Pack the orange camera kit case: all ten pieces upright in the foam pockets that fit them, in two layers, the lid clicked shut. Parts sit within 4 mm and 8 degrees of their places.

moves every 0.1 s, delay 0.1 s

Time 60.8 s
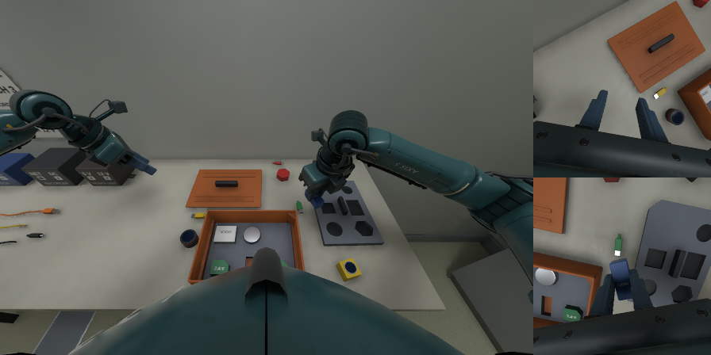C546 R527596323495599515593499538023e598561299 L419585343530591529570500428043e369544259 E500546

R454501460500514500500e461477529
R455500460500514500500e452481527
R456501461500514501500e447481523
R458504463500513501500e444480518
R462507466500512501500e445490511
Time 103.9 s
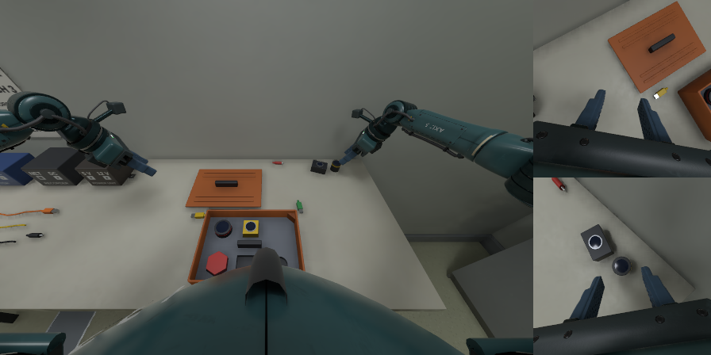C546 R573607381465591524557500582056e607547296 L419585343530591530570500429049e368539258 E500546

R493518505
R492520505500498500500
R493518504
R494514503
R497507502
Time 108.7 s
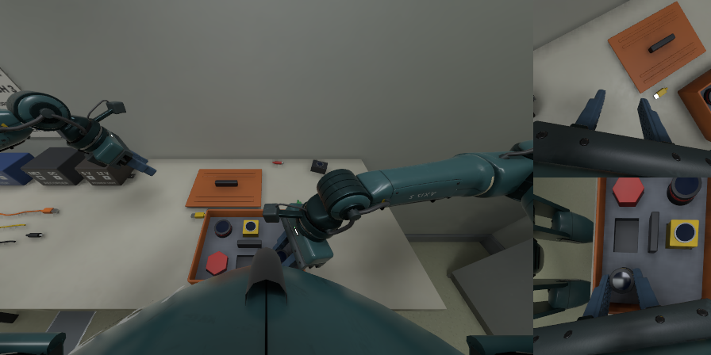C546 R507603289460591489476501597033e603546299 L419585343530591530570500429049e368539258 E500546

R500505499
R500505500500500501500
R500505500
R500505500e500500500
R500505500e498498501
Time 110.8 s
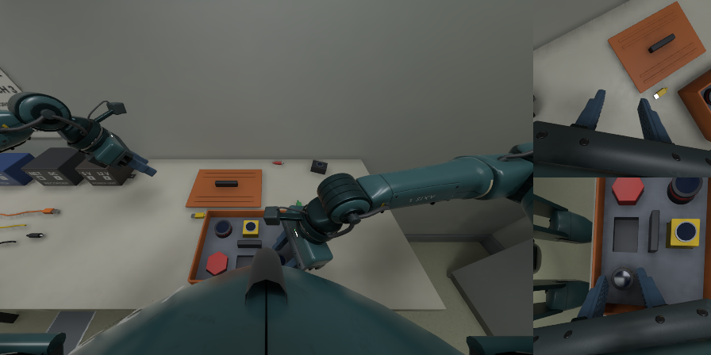C546 R508600290460591490476500597043e604543298 L419585343530591530570500429049e368539258 E500546

R520486537500507499500
R525497547500509499500
R528503552500509498500
R528506552500509498500e509499491
R527507551500509498500e507497494
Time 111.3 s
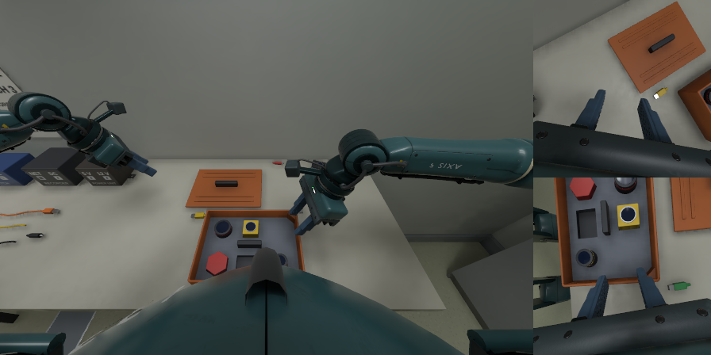C546 R520595313461592496491501600043e612540291 L419585343530591530570500429049e368539258 E500546

R527507551500510499500
R528507551500510499500
R527507550500509499500
R527507551501509499500
R527507552501510499500
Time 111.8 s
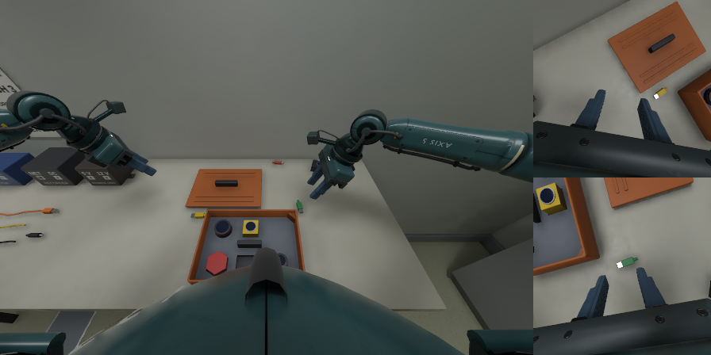C546 R536599341462593502508501600043e612542292 L419585343530591530570500429049e368539258 E500546

R527507551501510499500
R527507551501510499500
R526507550501509499500
R524507547501509499500
R521507542501508500500
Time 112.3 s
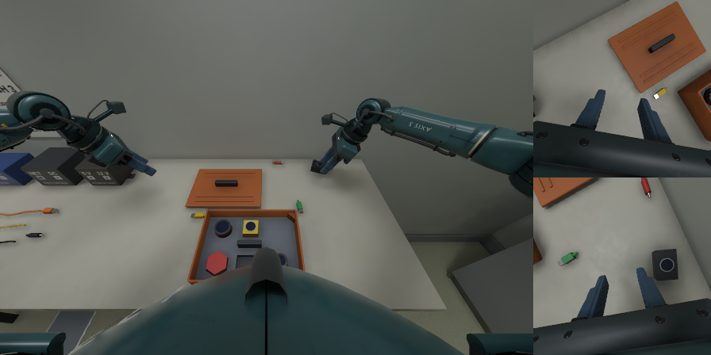C546 R551603369464593509526501596043e603544299 L419585343530591530570500429049e368539258 E500546

R515508533501506500500
R507510522501504499500
R501509511
R500504504
hold
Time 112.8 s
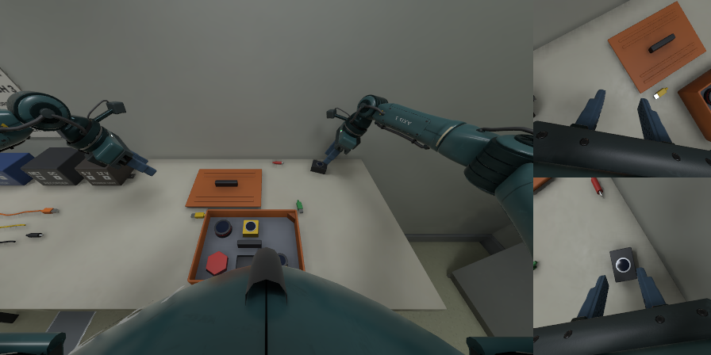C546 R557607382466593512534500594043e596547304 L419585343530591530570500429049e368539258 E500546

hold
hold
R497506501500501501519
R495513503500502501500
R493517504
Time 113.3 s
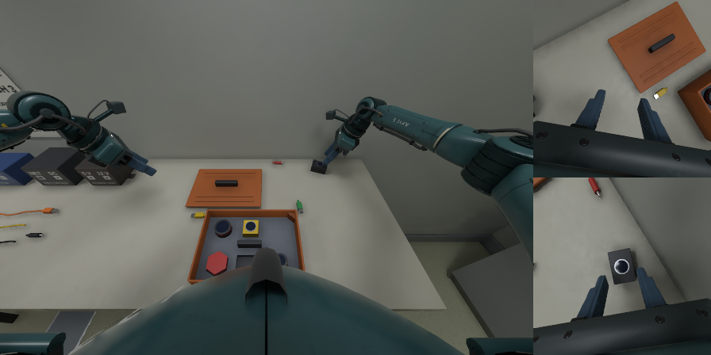C546 R556610382465593513535500594052e595548304 L419585343530591530570500429049e368539258 E500546

R493518503500501500500
R492519503500501500500
R493518503
R496511501
R499503500
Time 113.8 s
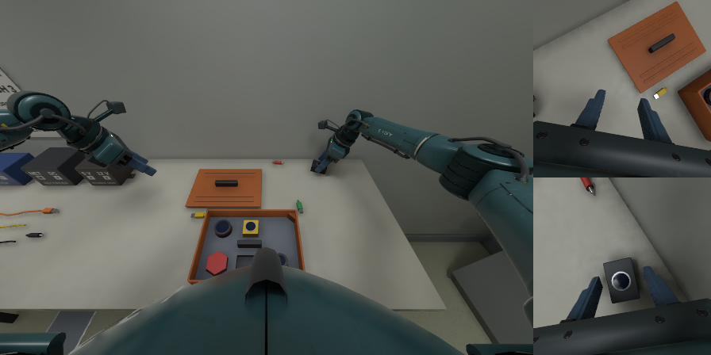C546 R552618384465593513536500593062e590552306 L419585343530591530570500429049e368539258 E500546

hold
hold
R500500500500500500466
hold
hold
hold
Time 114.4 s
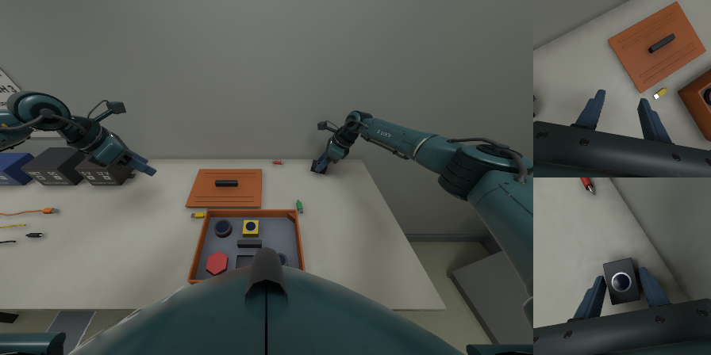C546 R552619384465593513537500593040e590553306 L419585343530591530570500429049e368539258 E500546

hold
hold
R500498500
R499490498e504491500
R496481493500499500500
R487477480500498500500
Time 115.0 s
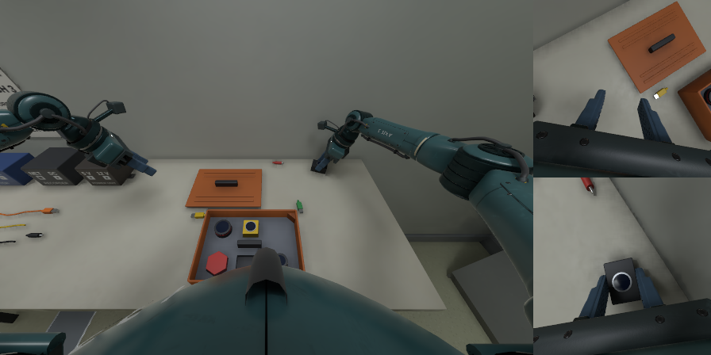C546 R552616383465593513536500593039e592550305 L419585343530591530570500429049e368539258 E500546

R477479467500497500500
R472481458500495499500
R469482452499494500500
R467483450499494500500
R467483450499495500500
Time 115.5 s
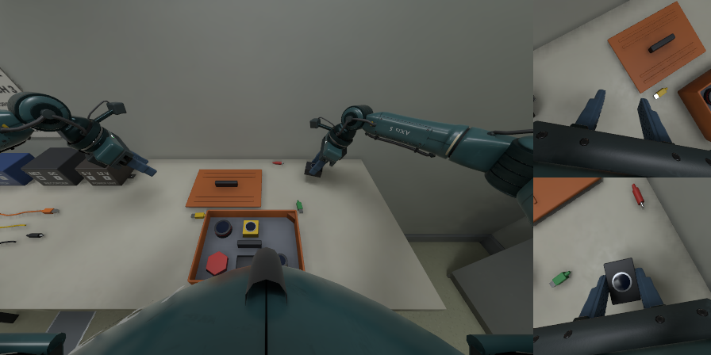C546 R538605362465593511529500596039e604543299 L419585343530591530570500429049e368539258 E500546

R467483450499495500500
R467482451499494500500e501487500
R467483451499494500500
R466483450499494500500
R466483450500494500500
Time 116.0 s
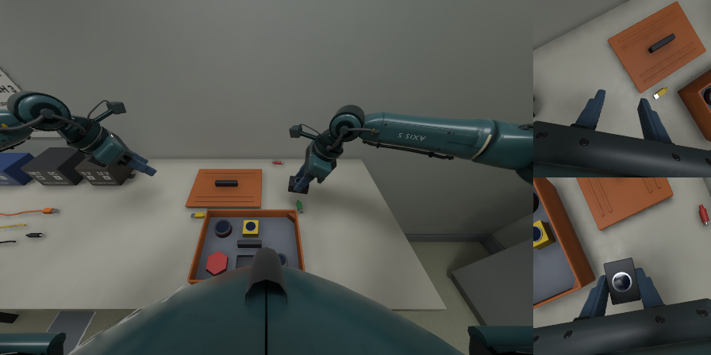C546 R519596335465593506519500598039e604537298 L419585343530591530570500429049e368539258 E500546

R467482451500494500500
R467482451499494500500
R467483451499495500500
R467485452500495500500e472487516
R469488455500495501500e468487515
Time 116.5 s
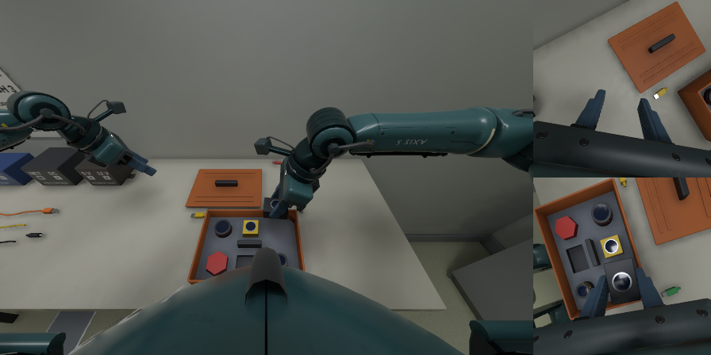C546 R503587311465593503509501600039e596533304 L419585343530591530570500429049e368539258 E500546

R473498459499495501500e469492513
R478509465499496501500
R486519478500497500500
R493525489
R498528495
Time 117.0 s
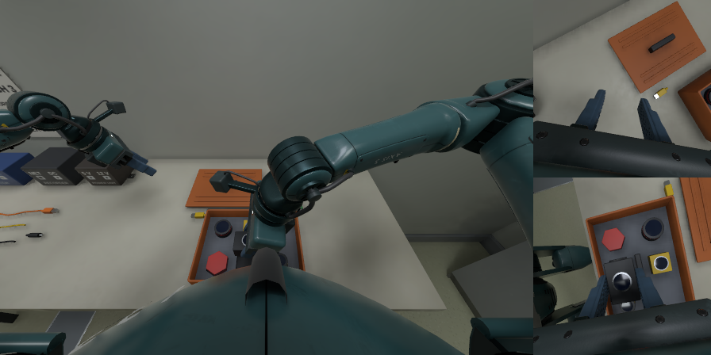C546 R489590290464593500501501600039e579533311 L419585343530591530570500429049e368539258 E500546

R500527497500500501500
R500524498
R500520498
R500512499
hold
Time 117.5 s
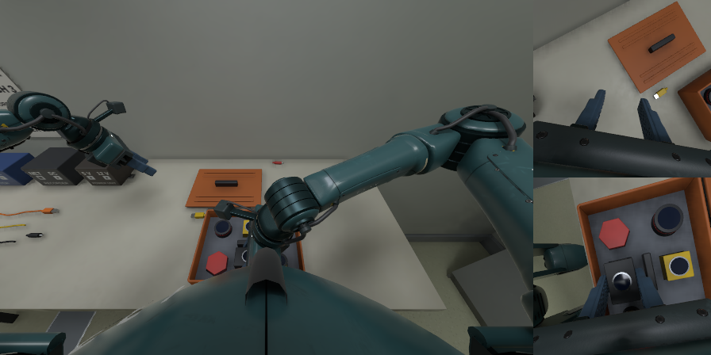C546 R489603289464593500501501600039e579540311 L419585343530591530570500429049e368539258 E500546

hold
hold
R500500500
R499502500
R498504500
R499504500
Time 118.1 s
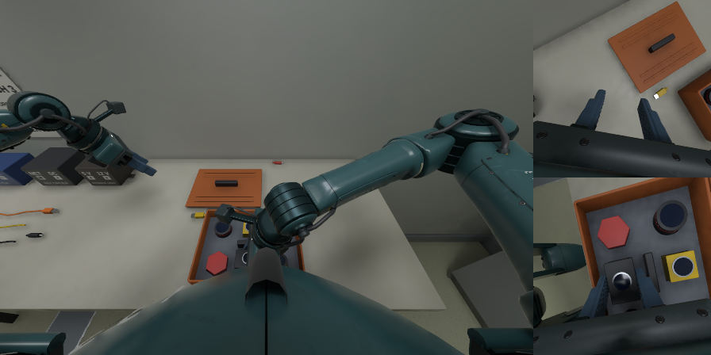C546 R488605289464593500501501600039e578541311 L419585343530591530570500429049e368539258 E500546

R499504500
R500504500500500501500
R500504500
R500504500
R500505500
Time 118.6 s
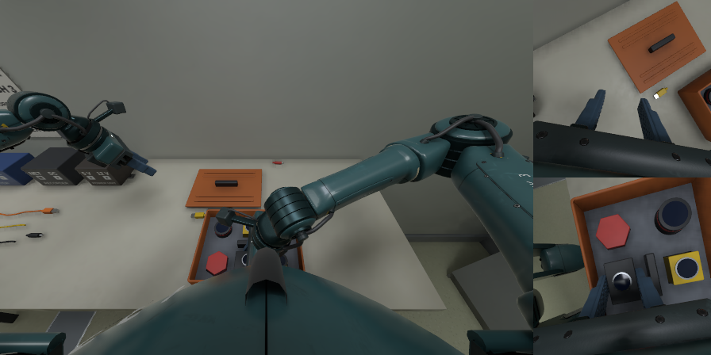C546 R488607289463593500501501600039e578543311 L419585343530591530570500429049e368539258 E500546

R500505500
R500503500
hold
hold
R500500500500500500514 L509504502499496500540
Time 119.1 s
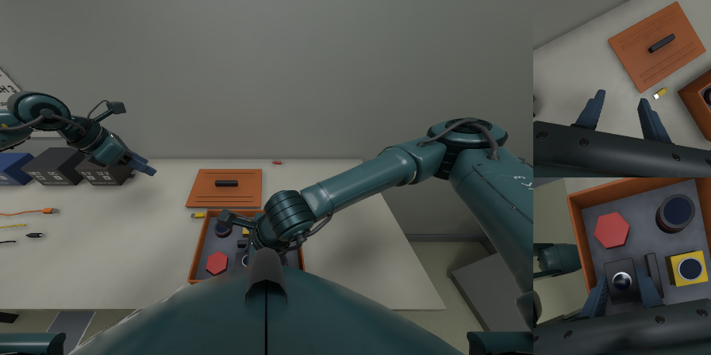C546 R488609289463593500501501600039e578544311 L419585343530591530570500429049e368539258 E500546

R500498500500500500507 L520508504498491501540e504498515
R500490500 L531513506497486501540e509499524
R502479501e502482501 L539515508496482501540e514501531
R507469504500502499500 L546519509496479502535e519504540
R515465509500504499500 L549520511497477502500e526503546
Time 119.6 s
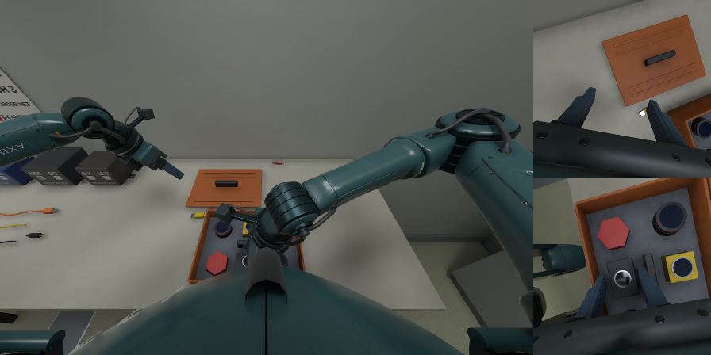C546 R489600290464593500502501600046e580538311 L437592347519593532588498452085e375540273 E500546

R529472518500509500500 L551521510498476502500
R541481526500513500500 L549520510499476502500
R547488529501514499500 L544518509500478501500
R550492530501515499500 L537517508501482500500
R551494530501516500500 L525516507501488500500
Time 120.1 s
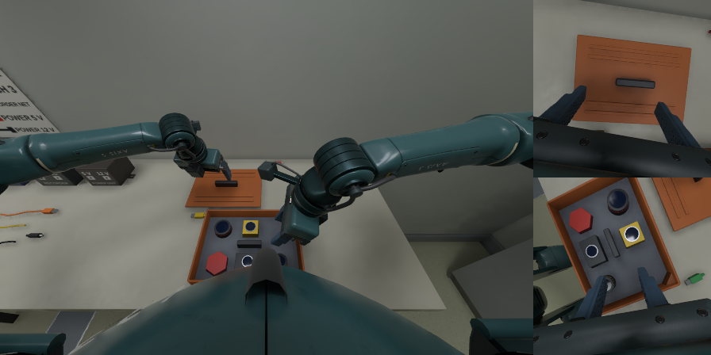C546 R511590303465593509525500597046e605532298 L462603352503593536600500491102e394544296 E500546

R551494531501516501500 L514514506500493500500
R550494531501515501500e535499459 L505508504500497500500
R549494531501515501500
R550494531501515501500
R549494530501515501500 L500499499500500500500
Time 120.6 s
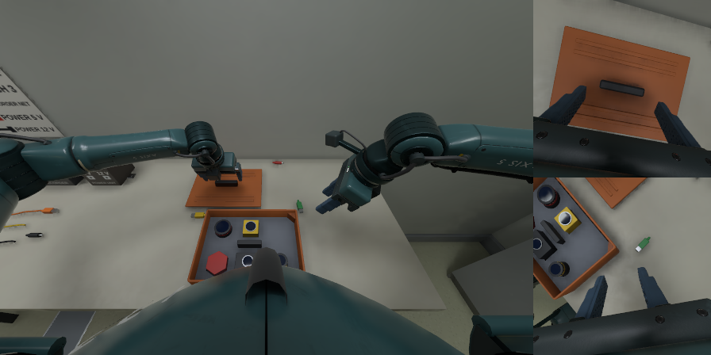C546 R539586320467592521552499585046e624533275 L465606354500593536600501498102e398546299 E500546

R545495527501514502500
R539495524501512502500 L500500500
R528496518501509501500
R519498512501506500500
R510499506
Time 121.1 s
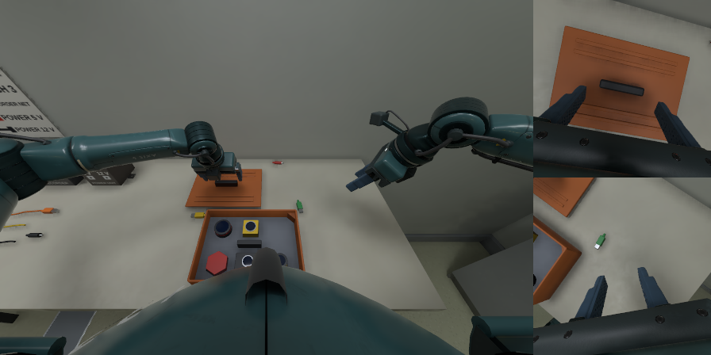C546 R558584331469591529568500573046e630535265 L466606353500593536600501498102e398546299 E500546

R503500502500501500500
hold
hold
L500507503
L500515506
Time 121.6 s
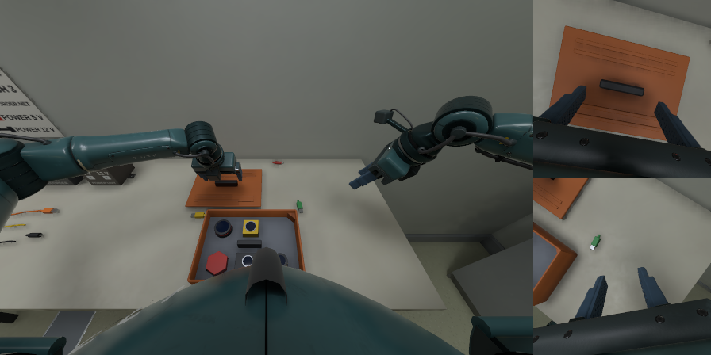C546 R559584332469591529569500572046e630535264 L465607354500593536600501498102e398546299 E500546

L500520508
L499521509501500500500
L500519507
L500514506
L500507503
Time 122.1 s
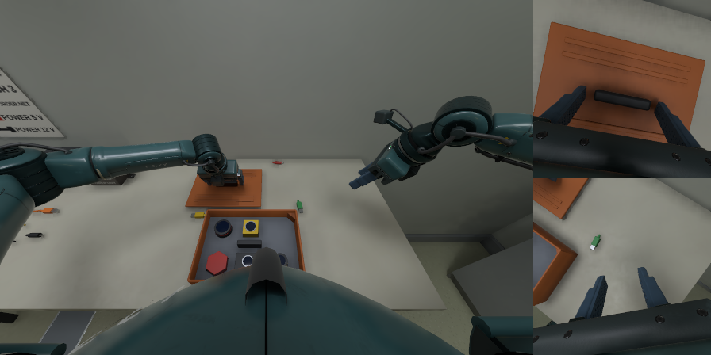C546 R559584332469591529569500572046e630535264 L466617358500593536600500498102e401551300 E500546

hold
L500500500
hold
L500500500500500500466
hold
hold
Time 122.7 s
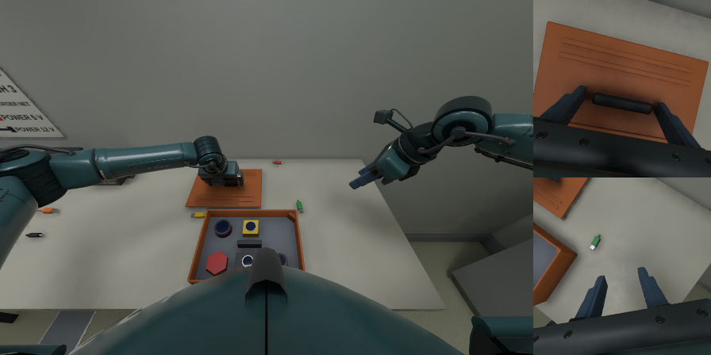C546 R559584332469591529569500572046e630535264 L466618358500593536600500498093e401552300 E500546

hold
hold
hold
L500498500
L500490500
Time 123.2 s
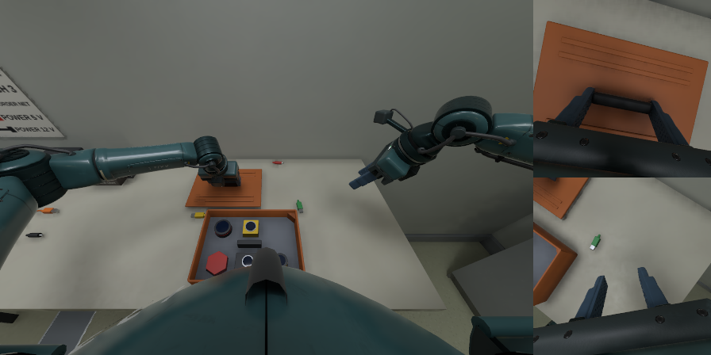C546 R559584332469591529569500572046e630535264 L466618358500593536600500498080e401552300 E500546

L500478501e499485502
L501465501e497481501
L501458499e498482501
L502456496e497481500
L505457491e498481500
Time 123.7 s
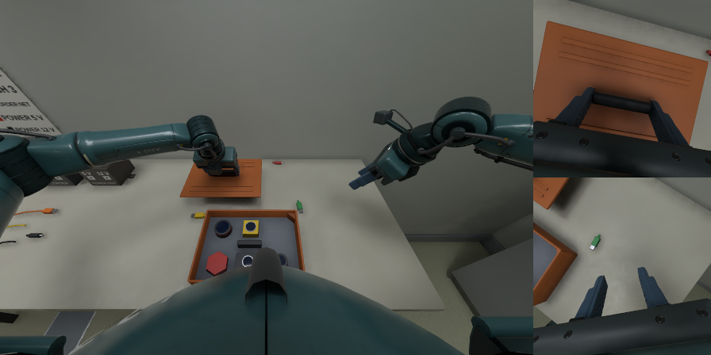C546 R559584332469591529569500572046e630535264 L466600357500593536600501498080e399543300 E500546

L511464478e498482500
L517474464
L521488453
L523498448
L524505445499500500500
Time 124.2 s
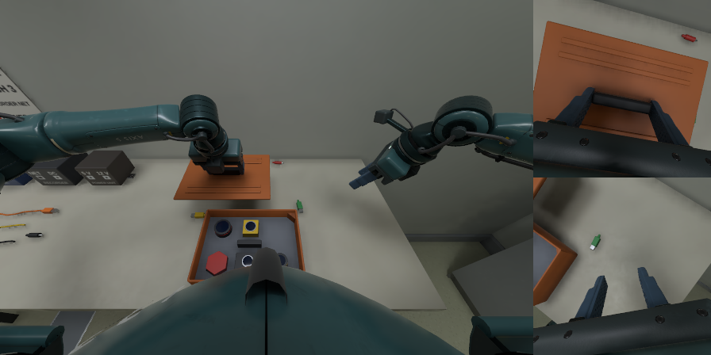C546 R559583332469591529569500572046e630535264 L475589337500593537600501498080e400537301 E500546

L524506445
L524507445
L523507447
L521506452e534503514
L518506458499500501500
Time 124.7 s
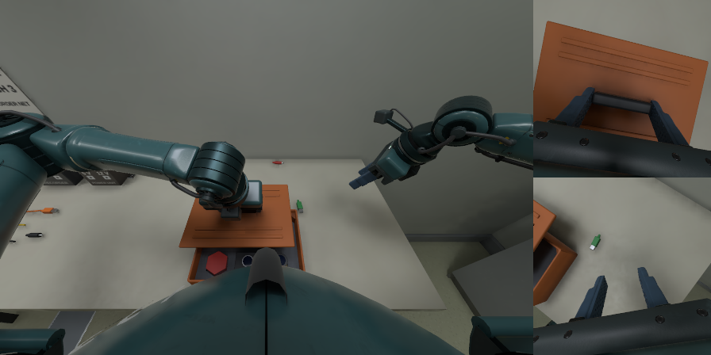C546 R559584332469591529569500572046e630535264 L487592308500593537600501498080e413540308 E500546

L513507470
L508508481500500500500
L504505492
hold
hold
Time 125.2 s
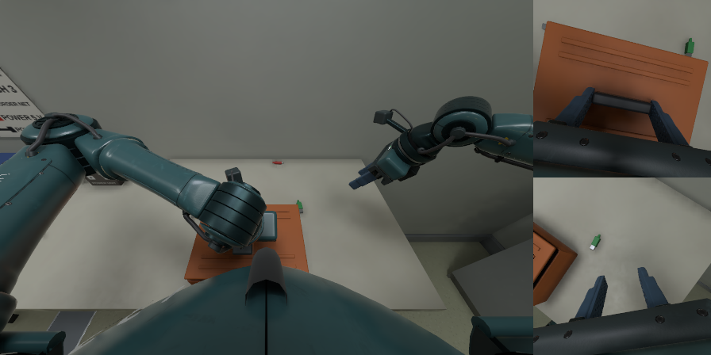C546 R559584332469591529569500573046e630535264 L491595299500593537600501498080e422543311 E500546

hold
L500501499
L499503499
L499504499
L500505499
L500505500
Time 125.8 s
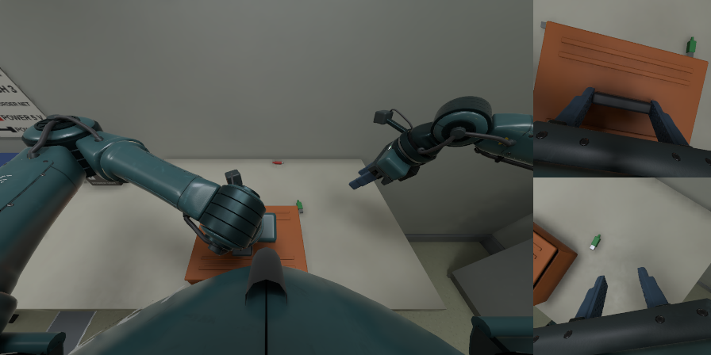C546 R559584332469591529569500572046e630535264 L490597299500593537600501498080e421543311 E500546

L500504500
L500505500
L500506499500500500500
L500505499
L500507499
